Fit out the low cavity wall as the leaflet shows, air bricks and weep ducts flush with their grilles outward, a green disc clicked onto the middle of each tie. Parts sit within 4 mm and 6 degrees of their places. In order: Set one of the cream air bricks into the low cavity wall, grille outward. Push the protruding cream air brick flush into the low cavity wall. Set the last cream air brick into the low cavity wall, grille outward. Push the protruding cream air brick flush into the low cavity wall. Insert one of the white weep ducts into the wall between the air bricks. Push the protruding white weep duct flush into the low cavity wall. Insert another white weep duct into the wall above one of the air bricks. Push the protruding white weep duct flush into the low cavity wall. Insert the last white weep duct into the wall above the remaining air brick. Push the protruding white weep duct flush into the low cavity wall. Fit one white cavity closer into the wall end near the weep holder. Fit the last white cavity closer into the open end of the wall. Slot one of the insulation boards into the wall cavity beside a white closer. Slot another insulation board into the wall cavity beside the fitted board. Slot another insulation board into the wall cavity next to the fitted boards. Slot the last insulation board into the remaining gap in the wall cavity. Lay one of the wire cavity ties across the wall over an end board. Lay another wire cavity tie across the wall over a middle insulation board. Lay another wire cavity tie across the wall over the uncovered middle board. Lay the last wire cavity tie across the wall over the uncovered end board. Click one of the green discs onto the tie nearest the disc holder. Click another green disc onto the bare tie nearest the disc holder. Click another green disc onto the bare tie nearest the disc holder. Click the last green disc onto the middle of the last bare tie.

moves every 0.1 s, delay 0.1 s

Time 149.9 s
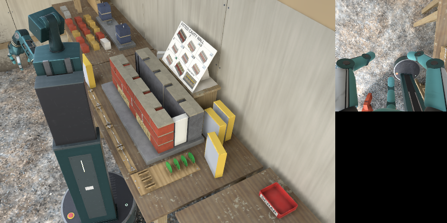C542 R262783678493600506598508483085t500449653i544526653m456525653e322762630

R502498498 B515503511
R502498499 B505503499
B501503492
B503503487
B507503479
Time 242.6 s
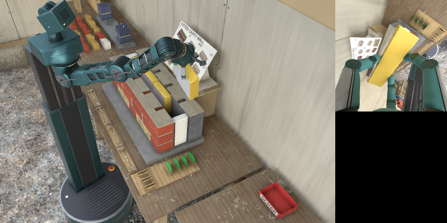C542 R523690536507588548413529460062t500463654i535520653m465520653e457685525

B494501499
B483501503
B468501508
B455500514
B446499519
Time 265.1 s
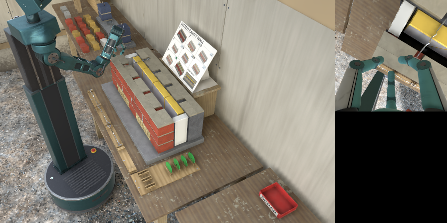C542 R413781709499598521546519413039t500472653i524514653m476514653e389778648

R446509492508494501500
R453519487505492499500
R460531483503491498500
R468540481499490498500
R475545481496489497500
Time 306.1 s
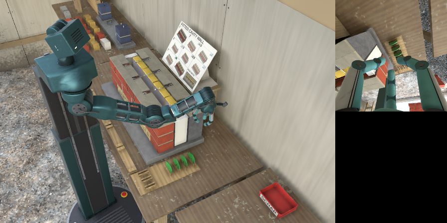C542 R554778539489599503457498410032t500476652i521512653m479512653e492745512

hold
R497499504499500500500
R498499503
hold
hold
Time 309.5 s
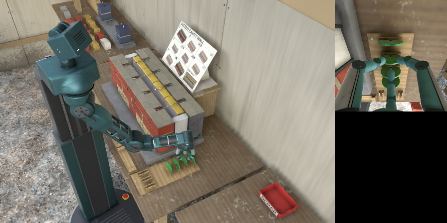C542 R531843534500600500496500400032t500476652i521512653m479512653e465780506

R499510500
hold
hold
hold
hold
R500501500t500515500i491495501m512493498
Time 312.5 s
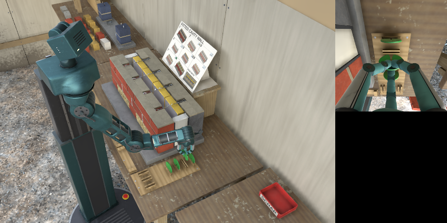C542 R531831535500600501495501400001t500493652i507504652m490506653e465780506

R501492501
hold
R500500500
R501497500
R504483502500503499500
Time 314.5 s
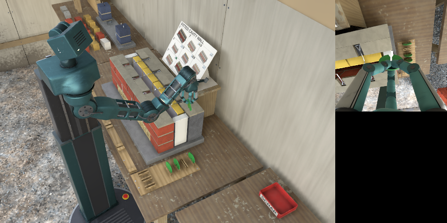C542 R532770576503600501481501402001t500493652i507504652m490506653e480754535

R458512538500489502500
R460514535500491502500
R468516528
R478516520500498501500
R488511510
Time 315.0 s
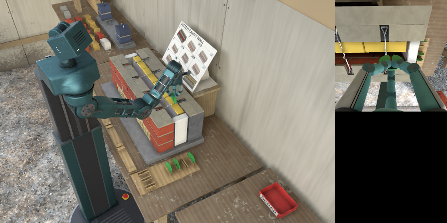C542 R512777594500600500495500400001t500493652i507504652m490506653e470759543

hold
hold
hold
hold
hold
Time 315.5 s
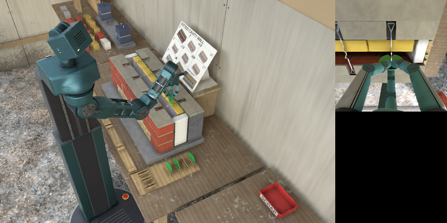C542 R510779595500600500496500400001t500493652i507504652m490506653e469760543

R501504500498500503500
R501508500497500505500
R501512500497500505500
R501513500497501504500
R501515500
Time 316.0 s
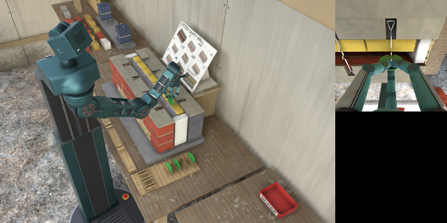C542 R511784595493600496496495400001t500493652i507504652m490506653e470758543

R500517501500500501500
R500519500
R501518500
R501516500
R501515500
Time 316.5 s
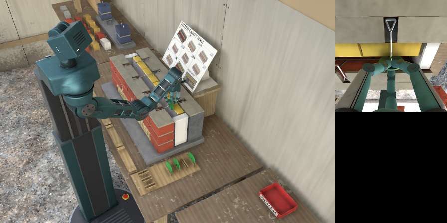C542 R511792595492600496496495400001t500493652i507504652m490506653e469761542

R500513500
R500515499t500498501i501501501
R501511500t500496501
Rt500495502
Rt500496501i501501501
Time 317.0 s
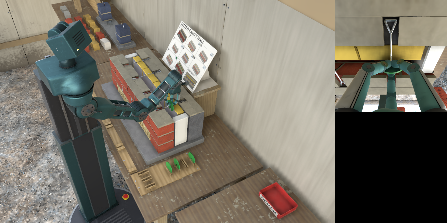C542 R511795596492600496496496400003t500490653i507504652m490506653e468762541

Ri501501502
R500508500t500501499
R500505500
R501502500
R501499500
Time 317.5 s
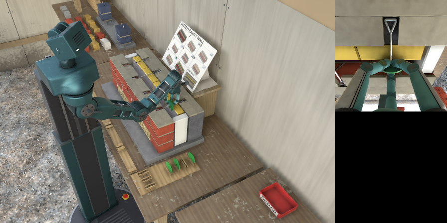C542 R511795596492600496496496400004t500489653i508505653m491505653e468762541

R501497500t500505499i498499498
R500497500t500508498i497498496
Rt500511497i496498495
Rt500512496i495497496
Rt500512494i494496496
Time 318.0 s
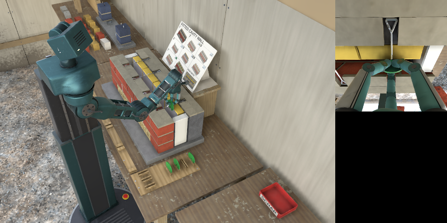C542 R511794596492600496496495400003t500491654i508505651m490506653e468762542

Rt500512493i493496498
hold
R500501499
R500503499
R500504500
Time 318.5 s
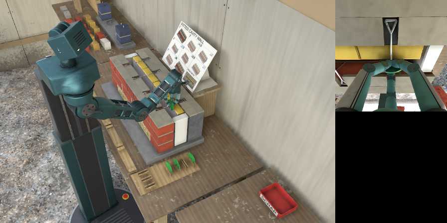C542 R511795595492600496496495400002t500493653i508504653m490506654e468762542

hold
Rt500498500i499500500
Rt500497500
Rt500497499
Rt500489497i509505499m490506500
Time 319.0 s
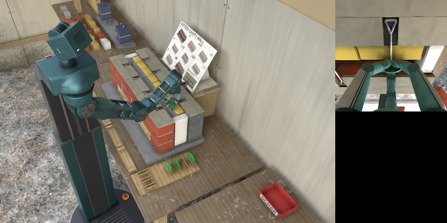C542 R511795596492600496496495400003t500490653i508505653m490506653e468762542

Rt500488497m491505499
R500502500t500488497i509505499m491505499
Rt500493501i508505500m487507501
Rt500499503i503502501m485509504
Rt500502503i500500501m487508505
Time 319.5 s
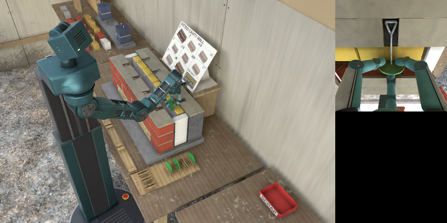C542 R512795596492600496496496400027t500476651i519511652m483510650e468762542

Rt500503502m495503505
Rm502499503
Rm507496501
Rm508495501
hold
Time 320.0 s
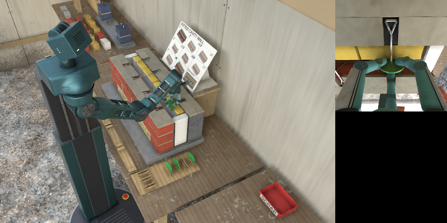C542 R511795596492600496496495400021t500479653i518510653m488507652e468762542

Rm499501504
Rm492505504
Rm485509504
Rm487507502
R499495499500500498500m489506501
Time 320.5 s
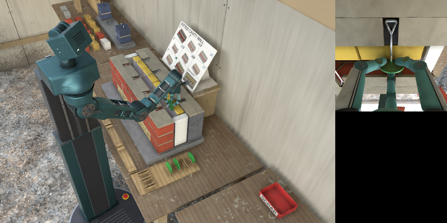C542 R512795596492600496496496400021t500479653i518510652m487508653e468762542

R498486499502500496500m488507501
R497479499503499494500m488507501
R498479499503499495500m498501500
R499486500502499497500i501500500m504498499
R501494500501500499500t500500499m506496498
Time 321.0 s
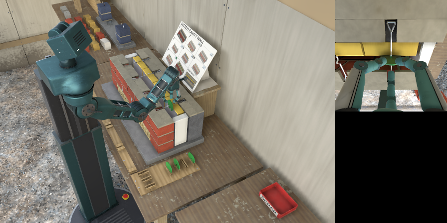C542 R511787595500600500496500400029t500479653i518510653m477513654e467763542

hold
hold
Rt500505500i496497500m504498500
Rt500509500i492496500m504498500
hold
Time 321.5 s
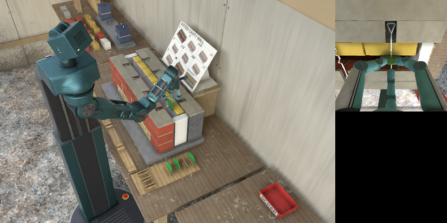C542 R511786595500600500496500400022t500481652i516509653m482510653e468763541

hold
hold
hold
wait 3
R496500497
R493501495
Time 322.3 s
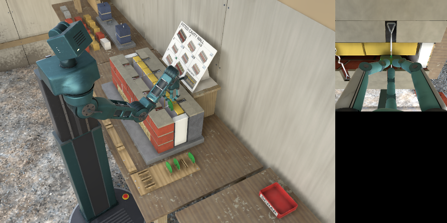C542 R511786595500600500496500400012t500488652i511506653m484509653e467763541

R494503496
R497505498
R499506500
R500507500
R500509500
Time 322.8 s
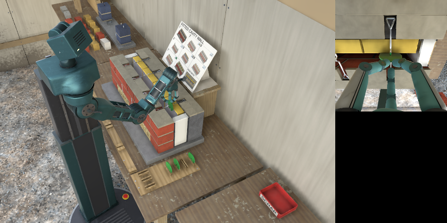C542 R509788594500600500496500400012t500488652i510506652m484509653e466765540

R500511500
R500514500t500501501i500500501
R500515501
Ri500500502
Rt500499502
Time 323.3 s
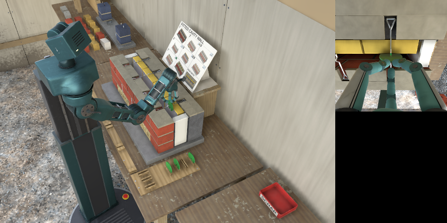C542 R509788594501600502496502400011t500489652i511506652m484509653e466766540

hold
R500516500
R500514500t500499500i500500499
R500501500i500500499
R501487498i501500500
R507476486500500501500t500499500i501501501m499501500
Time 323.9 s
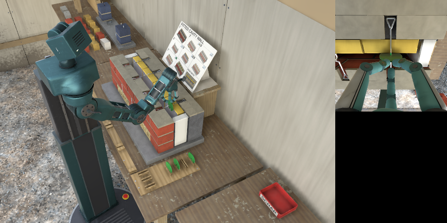C542 R509786594500600500496500400011t500488653i511506652m484509653e466765541

R513473471502501500500t500492500i506503501m495503500
R517485456505502500500t500487500i510506500m490506500
R519496449508503501500m492504500
R519507447509504502500m497502500
R516512448510504502500t500499500m501499500
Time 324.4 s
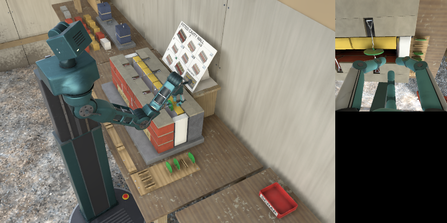C542 R517780576500600509493509401033t500476653i520511652m476514652e472766531

R511517449510504502500m503498500
R507520449509504501500m502499500
R503526451506503501500
R499531454503502500500
R495537460499500500500
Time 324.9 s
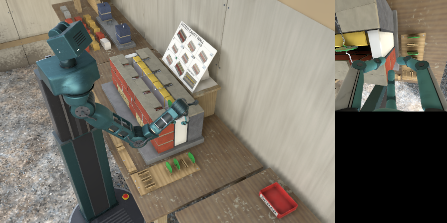C542 R521790550498597524486524404032t500476653i521512652m479512652e469777510

R492541465496499500500
R489544470493497500500
R486545473491496499500
R485545476489496499500
R484546477488496499500
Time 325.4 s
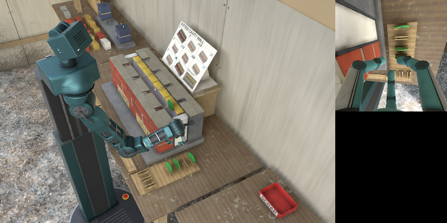C542 R516812533499599515490514402032t500476653i521512652m479512652e457785502

R485547480490496499500
R486547482492497499500
R489541486495499499500
R493532491497499499500
R497517496
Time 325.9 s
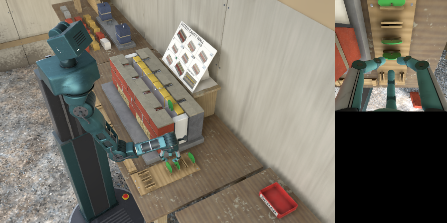C542 R509837523500600500496500400032t500476653i521512652m479512652e444791500

R499506499
hold
hold
R500510501
R500521501
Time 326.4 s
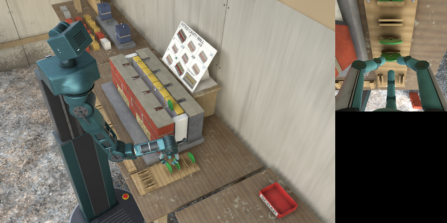C542 R509838523500600500496500400032t500476653i521512652m479512652e443792500

R500523500
R500517500
R500509500
hold
hold
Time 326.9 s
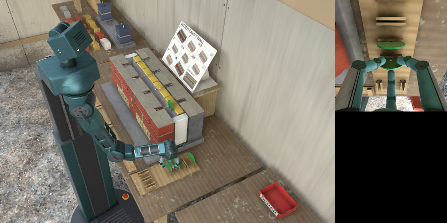C542 R509847523500600500496500400032t500476653i521512652m479512652e442792500

hold
R500500500t500516500i491495501m512493499
hold
Rt500512499i490494500m512493498
Ri492495499m511493496
Rt500503499m514492494
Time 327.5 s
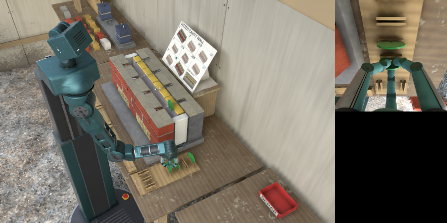C542 R509847523500600500496500400007t500490653i512507653m489506652e442792500

Rt500505498i495497498m514492493
Rt500506497i492496497
Rt500508496i490494495
Rt500509495i487493494
Rt500510495i486492493
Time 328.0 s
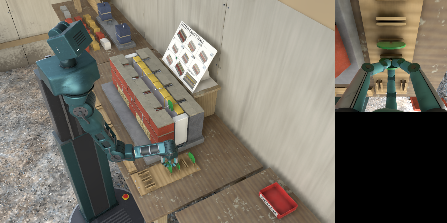C542 R509847523500600500496500400003t500491653i508505653m491505652e442792500

hold
hold
R500488500
R500475500
R501465501
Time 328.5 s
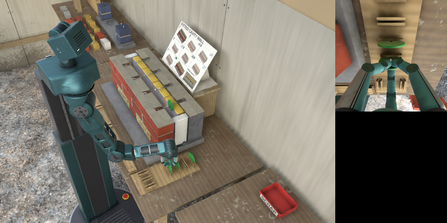C542 R509844523500600500496500400002t500492652i507504653m490506653e442792500

R502463503
R506463506500501500500
R509466508500502500500
R507479506
hold
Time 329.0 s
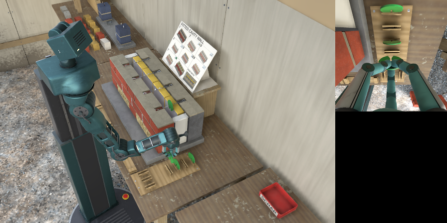C542 R512826526501600500494500400002t500492652i507504653m490506653e447790501

hold
hold
R505485505501502500500
R511469511501505500500
R517457517501507499500
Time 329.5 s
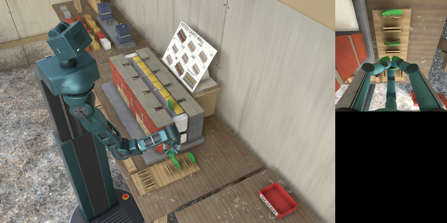C542 R513821527501600501492501400002t500492652i507504653m490506653e450789502

R519454519500509499500
R520452521501511498500
R519452521501512498500
R518453524501511498500
R516453526501511498500
